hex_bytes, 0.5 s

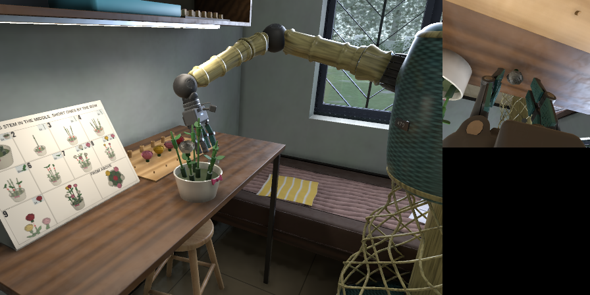R -47 407 1132, 34 93 -16, 46 -2 89, 56. Camera 493, 1 34 94, 100 -2 0

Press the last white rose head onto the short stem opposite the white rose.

7037FE8E8823BD8821806
